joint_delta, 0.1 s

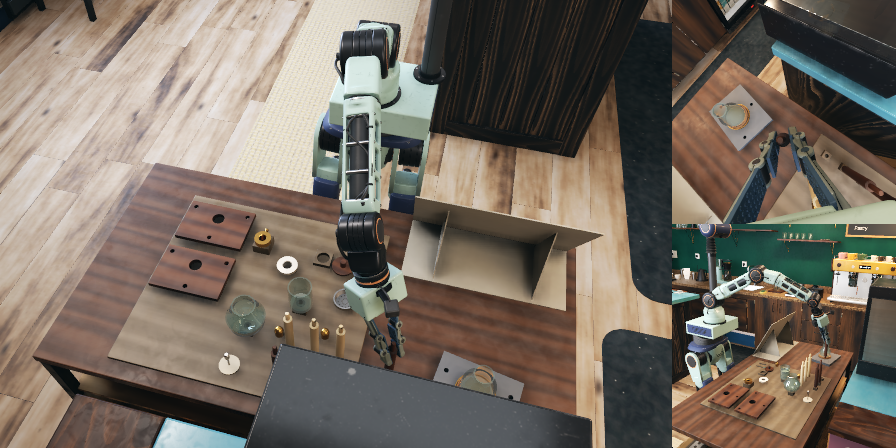R joints -4 54 10 62 12 46 -49, 736 185 1025, 26 32 -91, 77 -64 0, 18. Torso joints 446. Base. Camera 1266 191 2060, -61 -14 -78, -24 97 1

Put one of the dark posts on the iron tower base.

R425471460522493474621482 B500500500
